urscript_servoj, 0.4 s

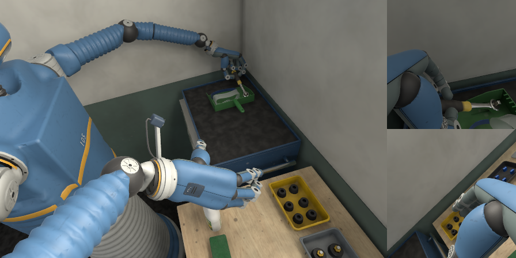R joints 154 68 23 142 45 48 -18, 602 -274 332, 46 68 -57, 67 -69 -28, 154, tips 26 -17 196, 37 167 199, 7 168 200, -22 168 194. L joints 91 44 57 49 -30 -26 -15, 926 490 85, 10 -40 -91, -99 -9 -7, 8, tips 29 -52 176, 33 -98 178, 11 -72 101, -18 -69 90. Torso joints 452. Camera 493 -647 849, 6 72 -69, 96 -23 -15
servoj([2.6919, 1.1818, 0.4095, 2.4862, 0.7803, 0.8431, -0.3162]) # right
rq_move(0) # right
set_thumb([0.026, -0.017, 0.196]) # right
set_index([0.037, 0.167, 0.199]) # right
set_middle([0.007, 0.168, 0.200]) # right
set_ring([-0.022, 0.168, 0.194]) # right
servoj([1.5937, 0.7713, 0.9910, 0.8606, -0.5259, -0.4604, -0.2619]) # left
rq_move(242) # left
set_thumb([0.029, -0.052, 0.176]) # left
set_index([0.033, -0.098, 0.178]) # left
set_middle([0.011, -0.072, 0.101]) # left
set_ring([-0.018, -0.069, 0.090]) # left
set_torso([0.452])

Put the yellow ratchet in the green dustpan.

servoj([2.6896, 1.1815, 0.4094, 2.4849, 0.7788, 0.8413, -0.3161]) # right
servoj([1.5245, 0.7389, 1.0012, 0.8187, -0.5116, -0.4149, -0.2930]) # left
rq_move(255) # left
set_thumb([0.033, -0.069, 0.169]) # left
set_index([0.035, -0.083, 0.171]) # left
set_middle([0.011, -0.072, 0.102]) # left
set_ring([-0.018, -0.068, 0.091]) # left
